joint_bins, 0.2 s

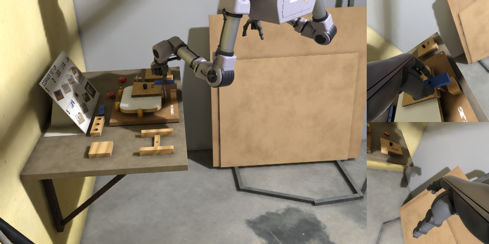R joints -16 25 135 18 -79 13, 384 -324 206, 0 -1 -100, 100 8 0, 96, tips 15 -12 123, 26 105 124, 5 106 126, -11 40 66, -27 38 59. L joints -3 13 110 28 -72 -23, 454 279 110, 1 -1 -100, -88 47 -1, 9, tips 14 -30 124, 22 -63 125, 5 -45 63, -12 -43 55, -28 -40 51. Torso joints 658. Base. Camera -938 1358 876, 66 -56 -50, -67 -74 -5

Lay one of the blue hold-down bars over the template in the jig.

128 128 128 128 128 128 255 128 128 128 128 128 128 128 128 128 128 128 128 128 128 128 127 125 126 123 131 131 0 128 128 128 128 128 128 128 128 128 128 128 128 128 128 128 128 128 128 128
